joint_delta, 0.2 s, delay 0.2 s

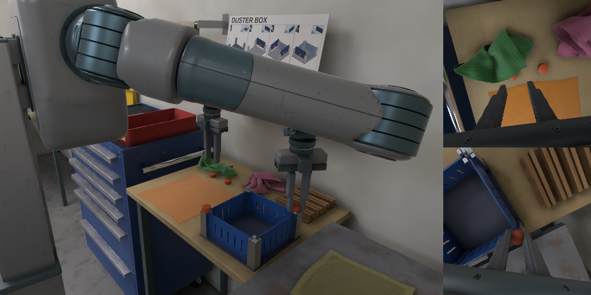R joints 72 48 -95 112 72 -78 7, 530 -246 953, 0 0 -100, 87 -50 0, 25. L joints 73 42 -97 108 -108 77 -104, 544 204 940, 0 -1 -100, 12 -99 1, 43. Torso joints 876. Base. Camera -95 -774 1428, 54 77 -36, 82 -57 1

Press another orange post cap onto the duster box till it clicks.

R495498498493497504497490 L491503497474496486474500 B500500500
